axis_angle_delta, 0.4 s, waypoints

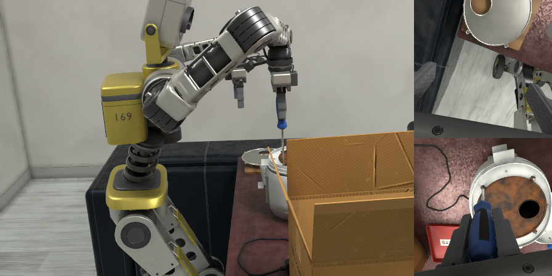R 359 -67 325, 0 -2 -100, 10 99 -2, 24. L 287 390 241, 0 0 -100, 0 -100 0, 110. Base. Camera 97 -1621 817, 3 94 -33, 100 -6 -7

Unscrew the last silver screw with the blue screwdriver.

right position: -0.2 -0.2 -0.4; rotation: -0.01 0.00 1.00 51.7; gripper: 0.0
left position: 0.1 0.0 0.0; rotation: -0.09 0.99 0.09 0.1
base: 0.0 0.0 0.0
